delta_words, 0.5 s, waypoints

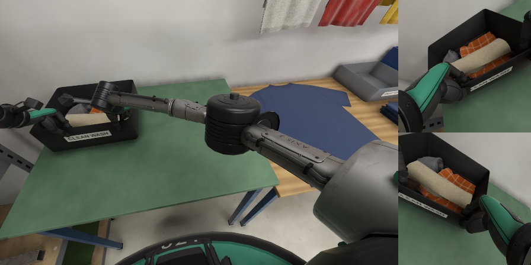R -307 451 415, -16 98 -9, -19 6 98, 0, tips 15 38 124, 23 50 125, 5 52 124, -10 42 56, -22 42 51. L -484 450 376, 19 98 -2, 19 -6 -98, 0, tips 16 -38 124, 26 -51 126, 7 -51 125, -10 -43 56, -22 -42 51. Base. Head -11 49. Camera 1412, 0 77 64, 100 0 0

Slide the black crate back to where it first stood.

R left 1 down 2 away 3 tipaway 0t501521491i497487494m500494497r499501500l500500500 L left 1 down 2 away 3 tipaway 0 open 1t501479491i496510496m498508496r500500500l501501501 B572525501
